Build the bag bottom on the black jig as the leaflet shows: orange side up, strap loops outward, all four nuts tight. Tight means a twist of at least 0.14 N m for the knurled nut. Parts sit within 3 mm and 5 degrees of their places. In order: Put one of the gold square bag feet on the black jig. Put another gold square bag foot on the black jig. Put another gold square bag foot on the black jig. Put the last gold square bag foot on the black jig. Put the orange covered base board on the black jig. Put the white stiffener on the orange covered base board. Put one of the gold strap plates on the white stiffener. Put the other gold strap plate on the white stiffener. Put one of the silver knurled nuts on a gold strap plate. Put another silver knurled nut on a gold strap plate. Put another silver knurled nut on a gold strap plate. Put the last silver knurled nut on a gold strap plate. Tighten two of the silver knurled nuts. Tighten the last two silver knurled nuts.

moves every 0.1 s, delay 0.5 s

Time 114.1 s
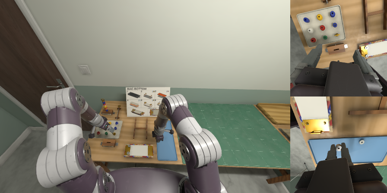C544 R521706339501600500485500599018e526581318 L431677349511597523591500459094e438561305

hold
hold
hold
R503505500
R505510500
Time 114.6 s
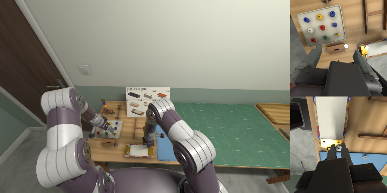C544 R508706331501600500477500597018e517581314 L431677350511597523591500459094e438561305

R504512500
R502510500
R501507499
R501504499
R501504499
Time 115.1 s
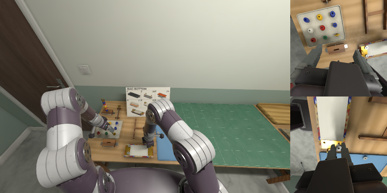C544 R508708331500600500477500597018e517583315 L431677350511597523591500459094e438561305

R501504499500504500500
R501502499500522500500
R501500499500542500500
R501501499500553500500
R501500499500556500500
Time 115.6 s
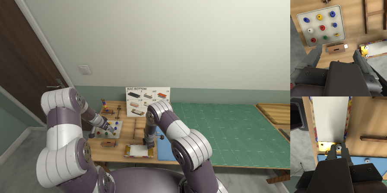C544 R509712332500600500477500597018e517587316 L431677350511597523591500459094e438561305

R500500499500556500500
R500500499500555499500
R500500499500555499500
R500500499500552500500
R500500499500534501500
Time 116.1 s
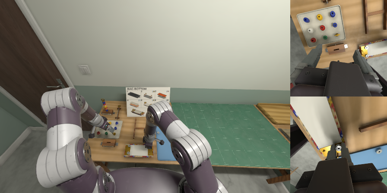C544 R509713332500600500536500593018e517588317 L431677350511597523591500459094e438561305

hold
R500500499500502500500
hold
hold
R501499499500500500500
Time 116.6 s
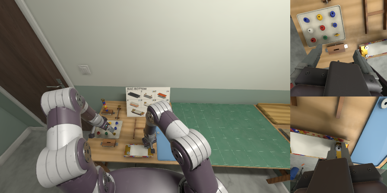C544 R509713332500600500597500524018e517588317 L431677350511597523591500459094e438561305

hold
hold
hold
R500499499500500500510 L506502496499499500460
R500499499500500500509 L513506493498499501460
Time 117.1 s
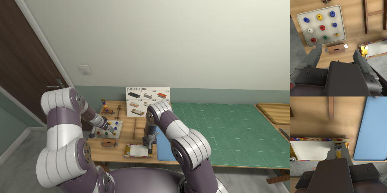C544 R509713332500600499598500519018e517588317 L431677350511597523591500459094e438561305

L523512489497498502460
R501498499 L531517485496497502469
R501492499 L537521483495496502500
R501485500500499501500 L540523481494496502500
R504479503500495501500 L540522481494496502500
R507478507500492500500 L540523480494496502500
R508484510500487500500 L540523482494496502500
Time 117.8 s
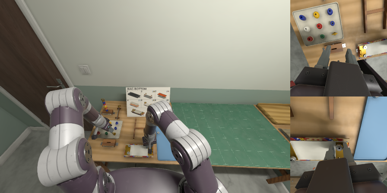C544 R509713332501600499598499519027e517587317 L438681347509598520592500461032e443563307

R509492512500483500500 L538523483494496502500
R510497513500481500500 L530523486495496501500
R510499514500481500500 L520523491496497501500
R510499514500481500500 L511520494497498501500
R510499515501481500500 L505515497497498500500
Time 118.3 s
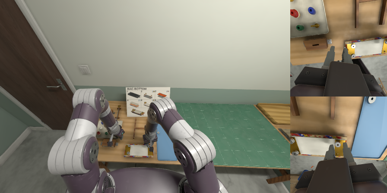C544 R510704334500600500596500527027e520580315 L458694337503600509595500468025e458570316

R510499514501481500500 L502508499
R510499514500481500500
R510499515500481500500
R511500514500481500500
R511500515501481500500
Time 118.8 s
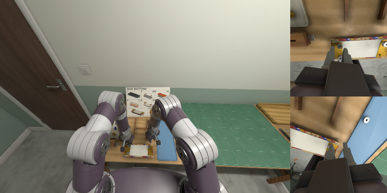C544 R515703341500600500581501558027e525581318 L469706332499600501597501474025e468580323

R510499514501481500500
R510499515501481500500
R510499515500481500500
R511500514500482500500
R510501514501482500500
